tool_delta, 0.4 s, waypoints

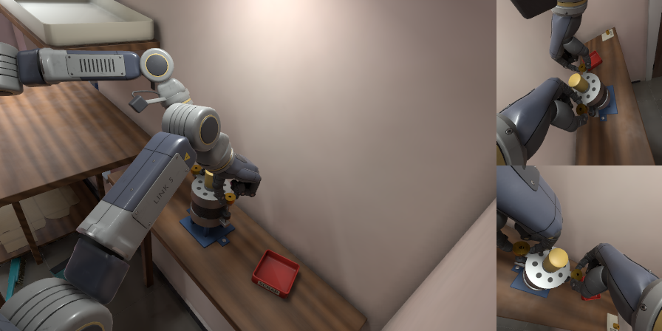R 30 440 484, 0 100 0, 78 0 62, 10, tips 15 29 124, 16 63 125, 6 44 71, -10 40 63, -21 39 57. L -55 438 568, 0 100 0, -93 -1 37, 10, tips 15 -29 124, 15 -64 125, 6 -44 74, -10 -40 66, -21 -39 59. Base. Camera 587, 9 59 81, 99 -16 0

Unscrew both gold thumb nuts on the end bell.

R501499500501500470490t501515496i502484495m500500496r500500496l501501497 L501500501500500471490t501482495i502517495m500500496r500500495l501499496 B500500500
